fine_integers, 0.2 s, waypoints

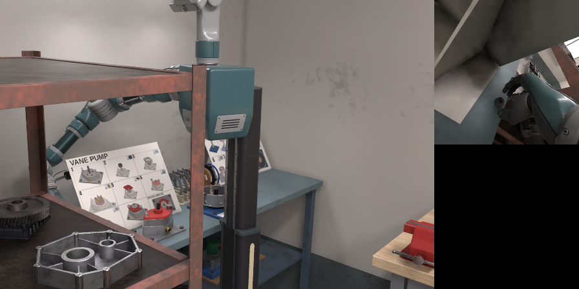R 455 -296 35, 12 11 -99, -36 93 6, 36, tips 15 21 124, 24 73 125, 7 72 125, -10 41 66, -22 39 59. Base. Camera 805 1282 706, -51 -83 -23, -85 52 3
45510,-29621,3495,-5450,29543,1363,3578,1477,2138,12448,2359,7250,12537,667,7182,12520,-1031,4068,6567,-2179,3860,5922,0,0,0

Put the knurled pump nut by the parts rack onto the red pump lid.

45560,-29514,2165,-5458,29554,1253,2964,1477,2588,12448,2359,6850,12537,667,6782,12520,-1043,4105,6500,-2127,3873,5908,-35,-13,-9
